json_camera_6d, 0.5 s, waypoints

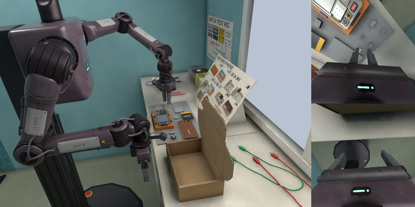R -45 260 890, 8 88 47, 17 45 -88, 110. L 66 -18 1280, 8 88 46, -67 -30 68, 25. Base. Camera 1395, -8 -88 -47
{"right": {"position": [-0.045, 0.260, 0.890], "rotation": [0.983, -0.148, 0.112, 0.168, 0.450, -0.877], "gripper": 0.110}, "left": {"position": [0.066, -0.018, 1.280], "rotation": [-0.740, 0.364, -0.566, -0.669, -0.300, 0.681], "gripper": 0.025}, "base": [0.000, 0.000, 0.000]}

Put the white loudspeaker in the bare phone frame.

{"right": {"position": [-0.045, 0.260, 0.890], "rotation": [0.983, -0.149, 0.112, 0.168, 0.449, -0.877], "gripper": 0.110}, "left": {"position": [0.079, -0.012, 1.278], "rotation": [-0.957, 0.203, -0.207, -0.277, -0.427, 0.861], "gripper": 0.025}, "base": [0.000, 0.000, 0.000]}
